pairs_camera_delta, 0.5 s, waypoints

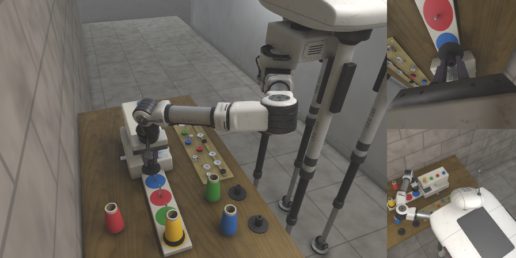R -148 110 972, -6 70 71, -95 18 -26, 22. Base. Camera 775, 0 -81 -58

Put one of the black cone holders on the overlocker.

position x=+8 y=-2 z=+3 grip=-22 | base forward=+0 left=+0 turn_left=+0.0
